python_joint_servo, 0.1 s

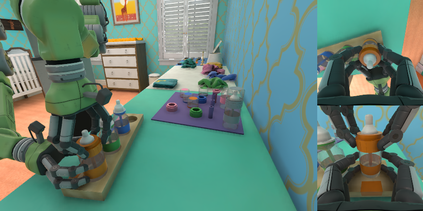R joints -13 11 22 28 -89 56 133, 604 105 58, 51 85 -14, 86 -52 0, 47, tips 18 -31 146, 18 32 146, -18 32 146, -18 -30 146. L joints -9 27 24 53 47 -130 -173, 608 110 114, 0 0 -100, 66 -75 0, 35, tips 19 25 146, 18 -26 146, -18 -26 146, -18 25 146. Torso joints 715. Base. Camera 925 160 322, -85 33 -40, 38 92 -5
right.servo_j([-0.225, 0.197, 0.377, 0.491, -1.545, 0.975, 2.324])
right.gripper.move(0.047)
right.move_thumb(0.018, -0.031, 0.146)
right.move_index(0.018, 0.032, 0.146)
right.move_middle(-0.018, 0.032, 0.146)
right.move_ring(-0.018, -0.030, 0.146)
left.servo_j([-0.165, 0.465, 0.414, 0.925, 0.815, -2.261, -3.013])
left.gripper.move(0.035)
left.move_thumb(0.019, 0.025, 0.146)
left.move_index(0.018, -0.026, 0.146)
left.move_middle(-0.018, -0.026, 0.146)
left.move_ring(-0.018, 0.025, 0.146)
torso.move(0.715)
base.move(0.000, 0.000, 0.000)

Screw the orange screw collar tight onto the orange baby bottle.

right.servo_j([-0.224, 0.200, 0.374, 0.490, -1.545, 0.979, 2.321])
right.gripper.move(0.032)
right.move_thumb(0.018, -0.005, 0.137)
right.move_index(0.018, -0.005, 0.132)
right.move_middle(-0.018, -0.005, 0.132)
right.move_ring(-0.018, 0.005, 0.132)
left.servo_j([-0.164, 0.464, 0.416, 0.924, 0.818, -2.265, -3.012])
left.gripper.move(0.020)
left.move_thumb(0.019, 0.026, 0.146)
left.move_index(0.018, -0.025, 0.146)
left.move_middle(-0.018, -0.026, 0.147)
left.move_ring(-0.018, 0.025, 0.147)
